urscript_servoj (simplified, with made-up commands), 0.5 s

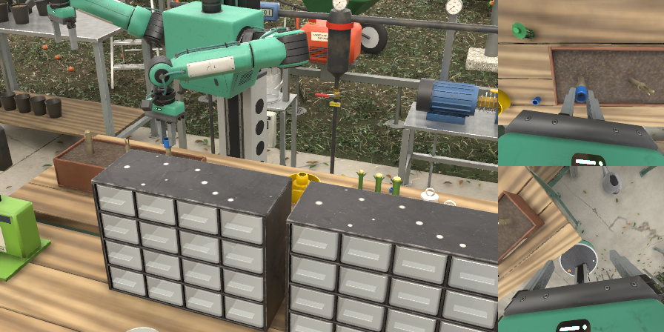R joints 129 51 -100 103 -61 105 -111, 507 -274 359, -1 0 -100, -26 -96 1, 110. L joints 114 43 -111 92 107 -85 47, 632 261 180, 0 1 -100, 3 -100 -1, 22. Torso joints 602. Base. Camera 1763 1314 909, -73 -50 -47, -55 83 -2
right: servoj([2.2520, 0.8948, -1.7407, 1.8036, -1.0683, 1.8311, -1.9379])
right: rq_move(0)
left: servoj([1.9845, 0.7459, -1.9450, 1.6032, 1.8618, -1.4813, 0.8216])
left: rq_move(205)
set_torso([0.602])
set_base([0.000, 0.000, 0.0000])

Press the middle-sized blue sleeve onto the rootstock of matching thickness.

left: servoj([1.9700, 0.7472, -1.9471, 1.6078, 1.8505, -1.4679, 0.8251])
left: rq_move(254)
set_base([0.000, 0.000, -0.0001])
